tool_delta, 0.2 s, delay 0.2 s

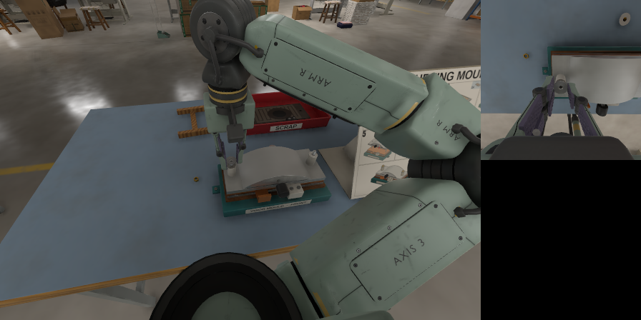R -21 306 287, 0 100 0, 99 0 17, 24. Base. Head -10 48. Camera 1285, 0 74 67, 100 0 0

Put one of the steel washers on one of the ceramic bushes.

R500500512500500500490 B500500500
